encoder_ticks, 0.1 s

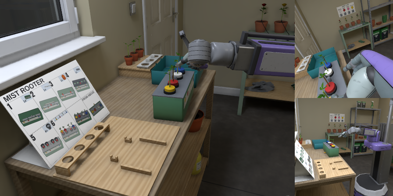R joints -27 98 32 -64 -102 154, 596 47 281, 71 -41 -57, -50 -87 1, 35, tips 15 10 122, 15 85 123, 6 36 87, -8 31 79, -18 33 71. Torso joints 610. Camera 338 1007 616, 37 -82 -44, -92 -39 -5
1742,3166,32,1319,884,3801,35,15,10,122,15,85,123,6,36,87,-8,31,79,-18,33,71,610

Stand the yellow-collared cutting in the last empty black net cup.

done
